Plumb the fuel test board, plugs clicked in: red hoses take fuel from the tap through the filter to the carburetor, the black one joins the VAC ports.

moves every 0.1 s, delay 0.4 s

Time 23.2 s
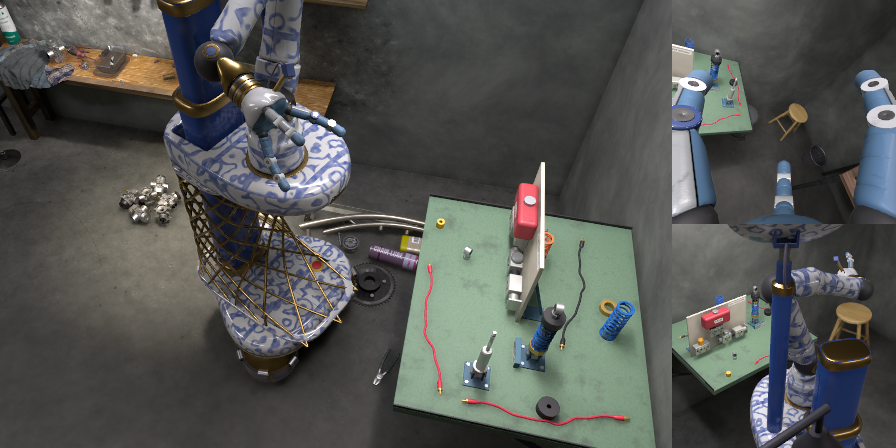C550 R489684440569529434432497427142t500418647i571541647m429541647e478646554

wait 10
B501497500
B504488500
B509477500
B513465500
B516456500
B518449501
B521444501
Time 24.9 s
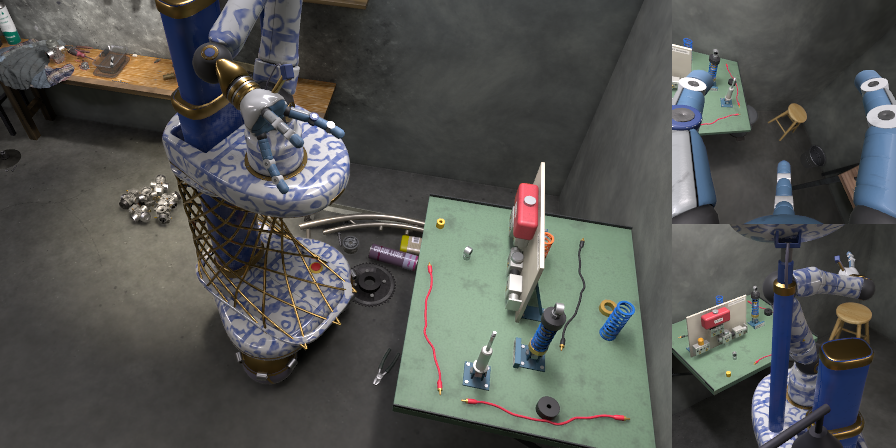C550 R488684438569529434432496427142t500418647i571541647m429541647e477646552

B522440501
B522439500
B521441500
B520444500
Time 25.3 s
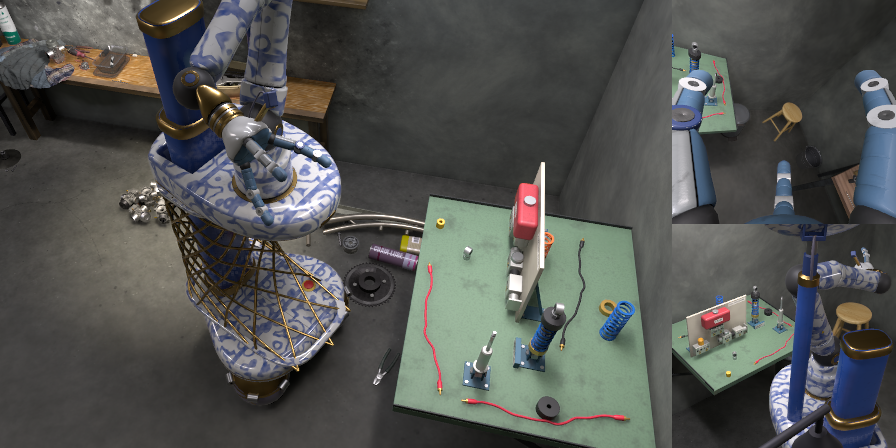C550 R481684414569529434432497427142t500418647i571541647m429541647e470646528

B518451501
B515459501
B511469500
B507481500
